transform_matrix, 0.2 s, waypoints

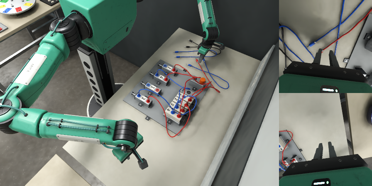R 566 -440 214, 1 1 -100, -12 -99 -1, 20. L 522 384 54, 0 0 -100, -1 -100 0, 26. Base. Camera 731 -589 956, -35 45 -82, 80 60 -1
right matrix: 0.992 -0.124 0.013 0.566 -0.124 -0.992 0.012 -0.440 0.011 -0.014 -1.000 0.214; gripper: 0.020
left matrix: 1.000 -0.014 -0.004 0.522 -0.014 -1.000 0.000 0.384 -0.004 0.000 -1.000 0.054; gripper: 0.026
base: 0.000 0.000 0.000

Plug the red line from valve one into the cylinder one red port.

right matrix: 0.991 -0.135 0.008 0.566 -0.135 -0.991 0.011 -0.440 0.006 -0.012 -1.000 0.214; gripper: 0.019
left matrix: 0.954 -0.185 -0.235 0.525 -0.178 -0.983 0.050 0.379 -0.240 -0.006 -0.971 0.062; gripper: 0.029
base: 0.000 0.000 0.001
